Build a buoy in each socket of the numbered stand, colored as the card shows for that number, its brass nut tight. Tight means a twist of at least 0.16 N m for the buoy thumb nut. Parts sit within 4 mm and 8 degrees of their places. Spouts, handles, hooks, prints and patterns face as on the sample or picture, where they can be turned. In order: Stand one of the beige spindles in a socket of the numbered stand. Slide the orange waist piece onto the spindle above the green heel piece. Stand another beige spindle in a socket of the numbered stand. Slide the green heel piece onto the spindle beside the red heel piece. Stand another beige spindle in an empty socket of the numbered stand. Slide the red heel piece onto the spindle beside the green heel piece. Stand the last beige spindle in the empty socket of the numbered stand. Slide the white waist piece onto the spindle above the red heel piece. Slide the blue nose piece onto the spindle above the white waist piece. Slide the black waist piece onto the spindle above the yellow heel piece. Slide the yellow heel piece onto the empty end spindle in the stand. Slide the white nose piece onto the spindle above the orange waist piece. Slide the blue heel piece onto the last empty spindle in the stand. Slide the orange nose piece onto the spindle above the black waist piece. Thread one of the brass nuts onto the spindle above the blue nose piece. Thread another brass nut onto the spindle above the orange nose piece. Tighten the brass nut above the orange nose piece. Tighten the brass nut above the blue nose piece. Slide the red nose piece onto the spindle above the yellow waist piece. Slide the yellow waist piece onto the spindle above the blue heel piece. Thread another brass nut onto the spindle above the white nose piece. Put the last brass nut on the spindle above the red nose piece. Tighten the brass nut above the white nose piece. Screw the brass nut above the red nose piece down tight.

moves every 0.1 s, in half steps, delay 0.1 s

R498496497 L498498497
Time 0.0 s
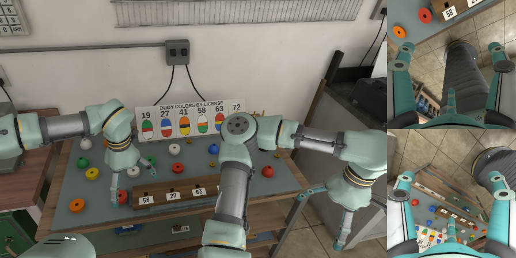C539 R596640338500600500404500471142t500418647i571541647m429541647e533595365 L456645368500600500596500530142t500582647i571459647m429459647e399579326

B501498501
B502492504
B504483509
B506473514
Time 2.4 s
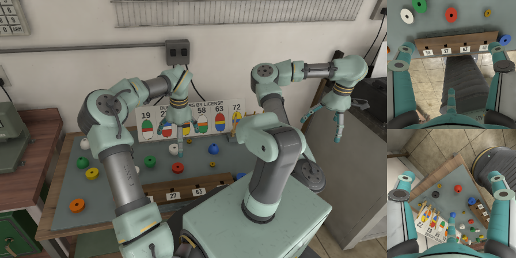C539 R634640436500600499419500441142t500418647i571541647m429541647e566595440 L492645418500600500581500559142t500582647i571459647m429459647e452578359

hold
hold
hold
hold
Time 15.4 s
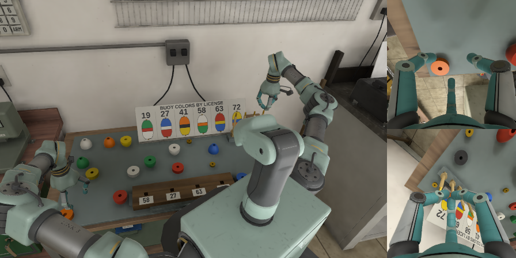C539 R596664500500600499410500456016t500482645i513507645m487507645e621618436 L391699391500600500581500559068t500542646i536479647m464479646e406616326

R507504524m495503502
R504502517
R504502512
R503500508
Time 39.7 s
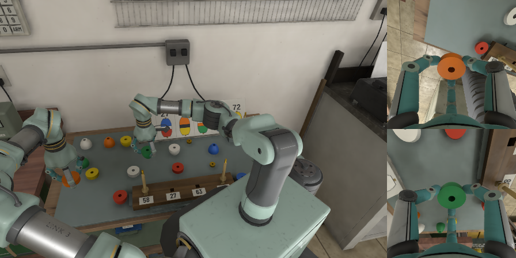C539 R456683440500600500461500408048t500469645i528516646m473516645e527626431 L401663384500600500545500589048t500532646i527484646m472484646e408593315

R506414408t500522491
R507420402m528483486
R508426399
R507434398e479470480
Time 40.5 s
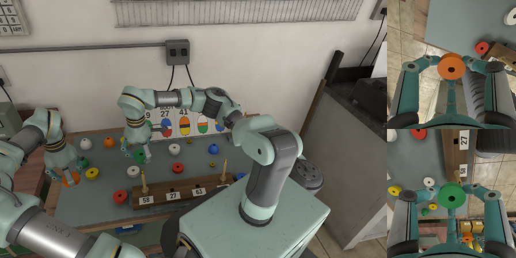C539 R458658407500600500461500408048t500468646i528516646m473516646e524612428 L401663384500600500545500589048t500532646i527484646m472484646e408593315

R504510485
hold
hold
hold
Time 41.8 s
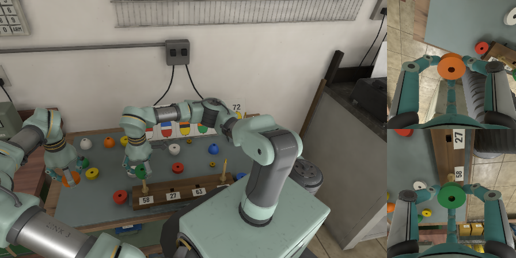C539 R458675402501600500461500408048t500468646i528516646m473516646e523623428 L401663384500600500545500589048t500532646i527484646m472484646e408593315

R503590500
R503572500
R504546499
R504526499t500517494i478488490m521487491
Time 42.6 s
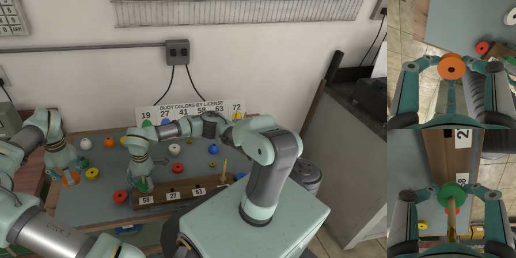C539 R458693402500600500462500408051t500466646i529517646m471517646e524637428 L401663384500600500545500589048t500532646i527484646m472484646e408593315

R503478500500496500500t500497500i503502500m497502500
R508454504500492500500t500488500i511506500m489506500 L507496500
R520430522500486500500i510506500e519458516 L525496504
R538420547500482500500t500505500i496498500m504497500 L550496512
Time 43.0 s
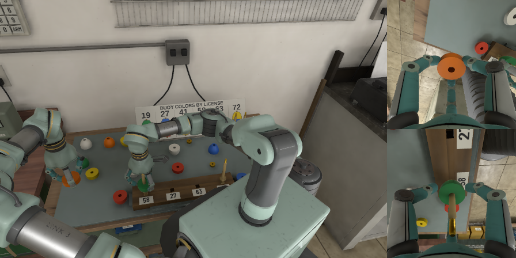C539 R459688403500600500465500407066t500459646i536521646m465521646e524634429 L401663385500600500545500589048t500532646i527484646m472484646e408593315

R558426572500480500500t500512500i490494500m510494500 L582498523
R570438590500480500500 L606498533
R580454598500482500500t500511500i490494500m510494500 L624500538e526488558
R583462598500482500500t500511500i490494500m510494500 L628500537
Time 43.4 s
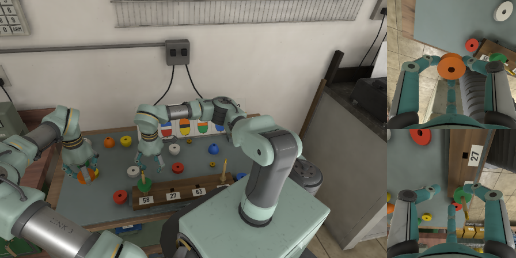C539 R468676416500600500476500403050t500468646i529517646m472517646e533625435 L416663389500600500545500589048t500532646i527484646m472484646e410592318

R585468597500480500500t500510500i490495500m509495500 L630500536
R586474596499480498500t500508497i489494496m510494496 L630500536
R588476595500480500500t500502500i498499500m502499500 L627500536
R592480594500480500500t500507498i491495496m509495496 L620500536
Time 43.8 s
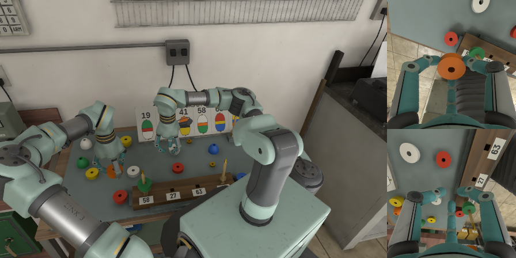C539 R485671436500600500489500401023t500480645i517510645m483510644e555619443 L441664397500600500545500589048t500532646i527484646m472484646e417590332

R594480593500480500500t500516493i480488489m520488489 L601500530
R596484589502480499500t500501500i498499500m502499500 L578500521
R595484587502482499500t500493504i508504505m492505505 L550500512t500482493i476514489m525513489
R597486583502482499500 L528498505
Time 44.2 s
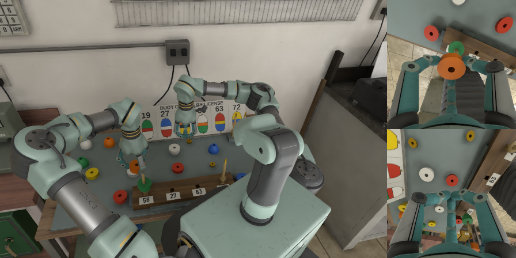C539 R500668451500600500500500400006t500487643i509505642m492505642e568616445 L456664402500600500545500589048t500532646i527484646m472484646e423589340

R599486582500480500500t500495502i507504503m493504503 L513498501
R600488581500480500500
R602488580500480500500
R604488576502480499500
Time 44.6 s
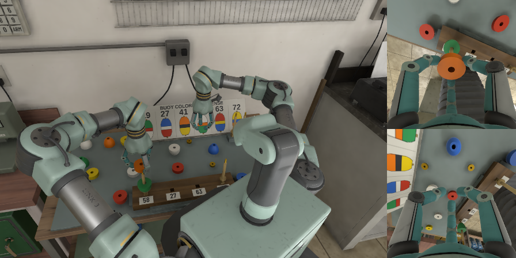C539 R517667466499600500512500401025t500479646i518510647m482510646e583613446 L458664402500600500545500589048t500532646i528484646m472483646e424589342

R606488575502480499500
R606490572502480499500
R608490571500480500500
R610490567502480499500
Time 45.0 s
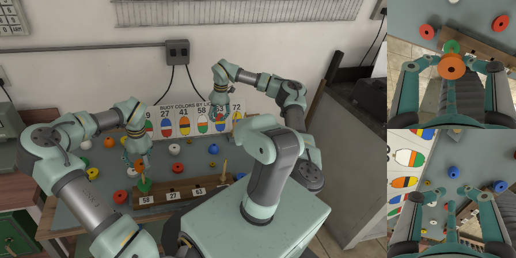C539 R536665480500600500524500403026t500479646i518510647m482511646e596612444 L458664402500600500545500589048t500532646i528484646m472483646e424589342

R612490566502480499500
R612492563502480499500
R612494559500480500500
R605496553502482499500
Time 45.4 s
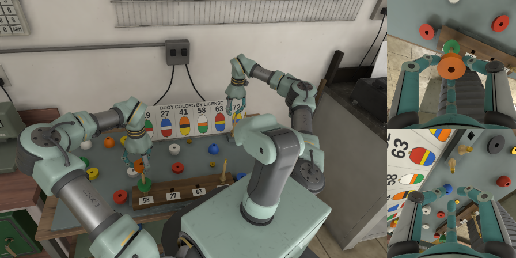C539 R556664493500600500536500407026t500479646i518510647m482511646e604611441 L458664402500600500545500589048t500532646i528484646m472483646e424589342

R589500543502484499500
R568502531502486499500
R541504517
R520504508502494499500
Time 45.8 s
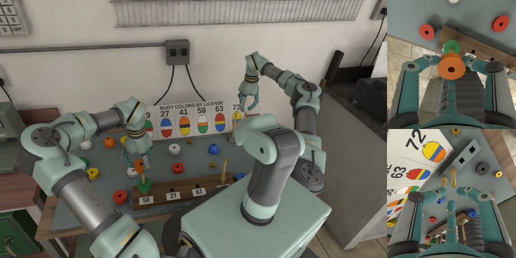C539 R572665501500600500545500411026t500479646i518510647m482511646e608611440 L458664402500600500545500589048t500532646i528484646m472483646e424589342

R507502500
hold
hold
hold
hold
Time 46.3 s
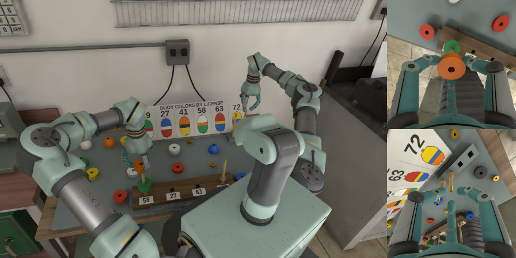C539 R574666502500600500546500411026t500479646i518510647m482511646e609612440 L458664402500600500545500589048t500532646i528484646m472483646e424589342

hold
R498496497
R495496493
hold
Li475513488
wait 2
R499510496 L500514497
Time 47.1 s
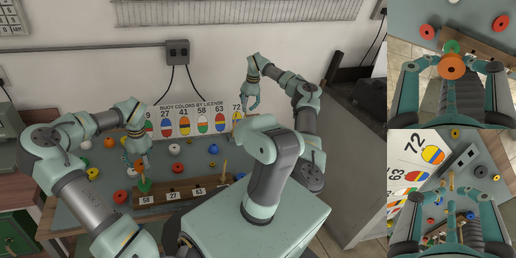C539 R573666501500600500546500411026t500479646i518510647m482511646e609612440 L458664402500600500545500589048t500532646i527484646m472484646e424589342

R499528496 L500530497
R499552496 L499544496
R499564498 L499546496
R499564496 L500560497
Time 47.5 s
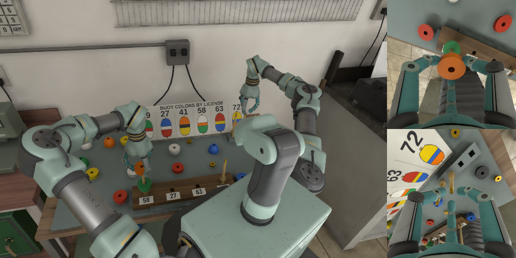C539 R573670501500600500546500411026t500479646i518510647m482511646e609614440 L458669402500600500545500589048t500532646i527484646m472484646e423592343

R499554496 L500574497
R499538496 L500578497
R499526496t500504500i496498500m503498500 L499568496
Rt500508500i493496500m507496500 L499546496m524514488
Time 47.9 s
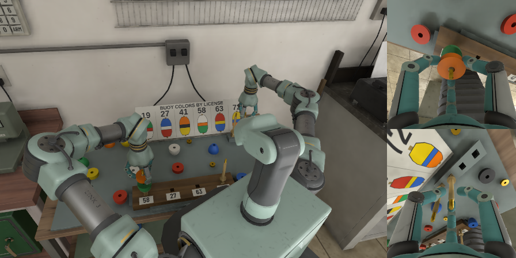C539 R573681501500600500546500411026t500479646i518510647m482511646e610619440 L458681402500600500545500589048t500532646i527484646m472484646e422599346

R499502496500498500500t500508497i489494495m511494495 L500528497t500486495i481510492m519511492
Rt500502500i498499500m502499500 Lt500495499i493503498m507504498
Rt500503501i497498501m503498501 L499502498500498500500t500501500i501500500m500499500
Rt500506497i492496496m508495496 Lt500502500i502499500m499499500
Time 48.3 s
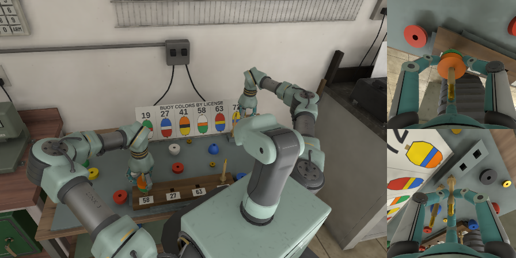C539 R573683501500600500547500412010t500486645i511506645m489506645e610620440 L458688402500600500545500589049t500532646i528483646m472484646e422604347

Rt500520488i475486482m525485482 L499496496t500503500i502499500m498498500
Rt500529479i465480467m534480467 L498476497t500504500i503498500m497498500
R500492497t500527482i468482471m532482471 L494454495501498502500t500512500i511494500m489494500
R500472497t500528480i467481468m534481468 L474442494501496502500
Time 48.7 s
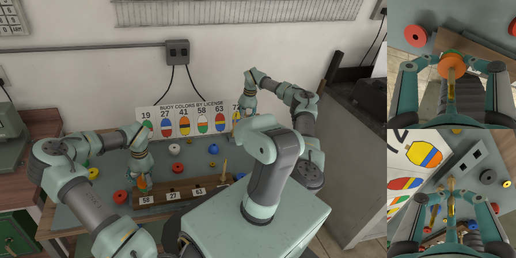C539 R573683501500600500547500412005t500489645i509505645m491505645e610620440 L458686402500600499544500590057t500537646i531482646m469481646e422602346

R498446494i467480468 L453450489500494500500t500503500i503498500m497499500
R493414483t500527481 L421484484502494499500i499501500
R483398465 L401522481500494500500
R468402437 L396560480500494500500
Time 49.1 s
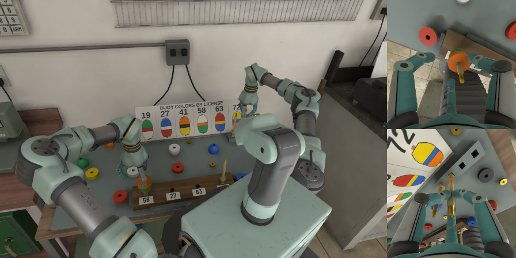C539 R573676501500600500547500412005t500490644i509505645m491505645e610617440 L451679401500600500542500591070t500543646i538478646m463478646e419599342

R453420411 L410578482500494500500
R443446394 L439580486e481552494
R436466386 L465568492500496500500
R429482384 L488548496501496502500
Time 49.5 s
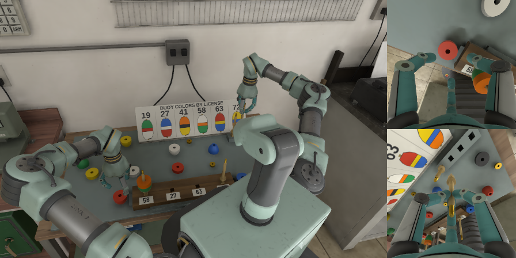C539 R565661487500600501547500412005t500490644i509505645m491505645e615610437 L435692398501600500538500592068t500542646i537479646m464479646e413607336

R424494384 L496528498
R420502385 L499512498
R417506387
R415510391
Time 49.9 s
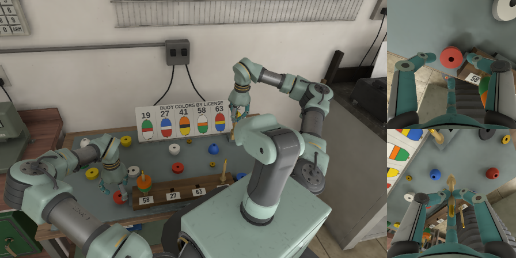C539 R553660467500600501547500412004t500490644i509505645m491505645e615610437 L433698398500600500537500593068t500542646i537479646m464479646e412611337

R411514394 L500498497
R409518398
R406518400
R404518404
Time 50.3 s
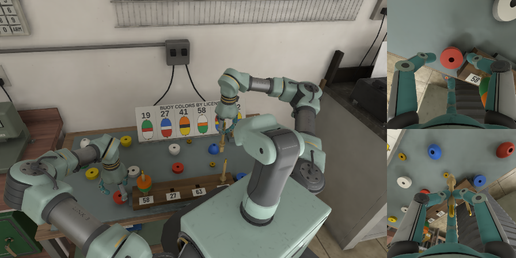C539 R537662449501600501547500412004t500490644i509505645m491505645e606611441 L433699398500600500537500593068t500542646i537479646m464479646e412611337

R403518407
R400518409
R397518411
R393518416
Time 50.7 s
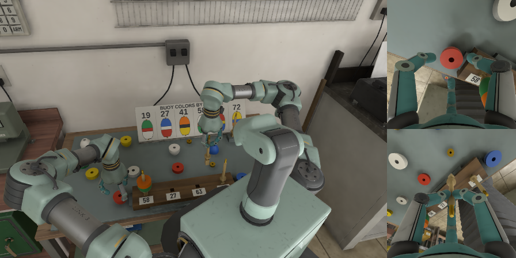C539 R520666432501600500547500412004t500490644i509505645m491505645e588613445 L433699398500600500537500593068t500542646i537479646m464479646e412611337

R392520419
R393518423
R396516428
R410514441
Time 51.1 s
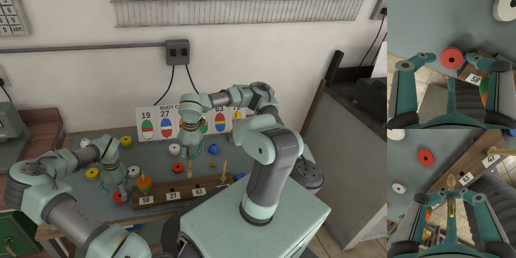C539 R500670417501600500547500412004t500490644i509505645m491505645e564616445 L433699398500600500537500593068t500542646i537479646m464479646e412611337

R430510456
R456506472
R476502483
R490500492
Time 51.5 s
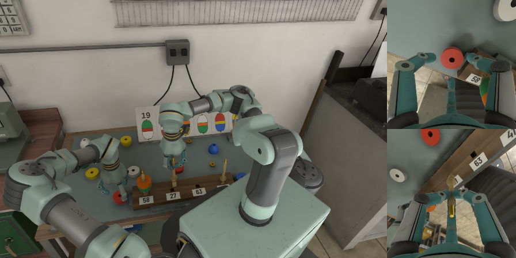C539 R486672409501600500547500412004t500490644i509505645m491505645e548617441 L432699398500600500537500593068t500542646i537479646m464479646e412611337

hold
hold
hold
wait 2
R504498499
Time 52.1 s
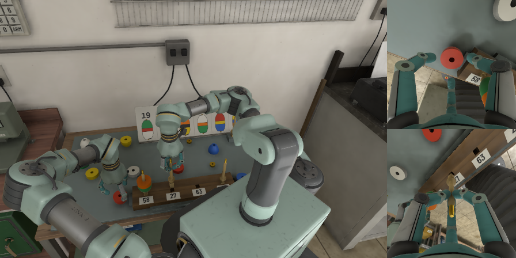C539 R485673408500600500547500412004t500490644i509505645m491505645e546617441 L433699398500600500537500593068t500542646i537479646m464479646e412611337

R506498501
hold
hold
hold
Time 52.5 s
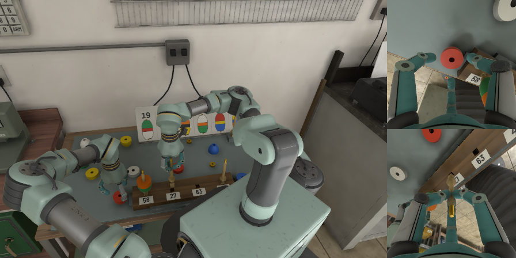C539 R485673408500600500547500412004t500490644i509505645m491505645e547617441 L433699398500600500537500593068t500542646i537479646m464479646e412611337

R502512496500504500500 L504512499
R502526496500508500500 L503526500
R502538496 L502540499
R502534499 L500540500
R502532499 L502532499
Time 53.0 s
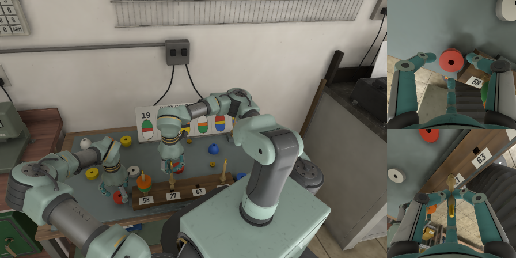C539 R485677408500600500544500410004t500490644i509505645m491505645e547620441 L433703398500600500537500593068t500542646i537479646m464479646e412614338

R502530499 L503522498t500496500i497502500m503502500
R502524499 L502510499500498500500t500489500i490506500m509506500
R503516498 Lt500492499i489506498m511506498
R502506499 L502498499t500499500i498501500m501501500
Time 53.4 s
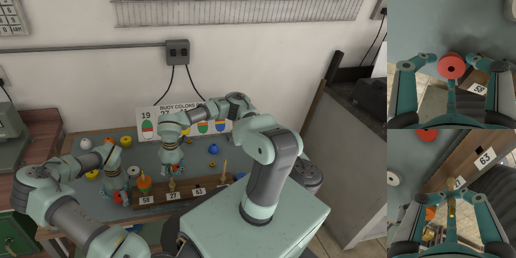C539 R485683408500600500544500410004t500490644i509505645m491505645e547624441 L433708398500600500537500593061t500538646i534481646m467481646e412617338

Rt500521487i474484478m527485478 Lt500498500i497501500m502501500
Rt500507496i490494494m510494494 Lt500483495i480511493m519511493
Rt500499500i501500500m499500500 L500492497t500470488i465520481m534520481
Rt500498500i501501500m498501500 L500476497500502500500t500467483i461523473m539523474
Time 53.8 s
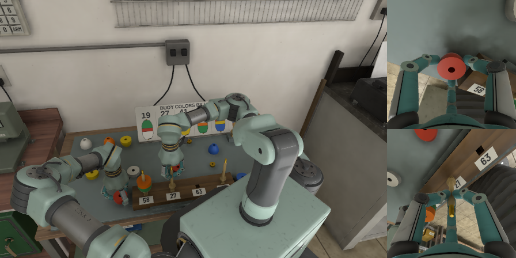C539 R485684408500600500544500410005t500489645i509505645m491505645e547625441 L433708398500600500536500593050t500533646i528483646m471484646e412617339

R502496499t500497500i502501500m498502500 L502450499500504500500t500470486i464521477m536520478
R503478498t500497500i503502500m497502500 L504418499500506500500t500473488i467519480m533519481
R503452498t500490501i509505501m491505501 L508392501500508500500t500475490i469519483m531518483
R503414498 L514376500500510500500t500476490i470518483m530518484
